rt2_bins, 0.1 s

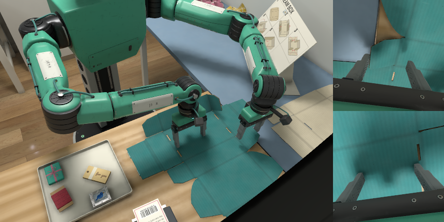R 603 38 816, 22 -3 -98, -14 -99 0, 100. L 721 208 849, -1 -7 -100, -13 -99 7, 73. Base. Camera 1005 -370 1585, -54 40 -74, 59 81 1

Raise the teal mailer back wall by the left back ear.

0 128 128 128 128 128 128 23 129 132 122 128 128 128 88 128 128 128
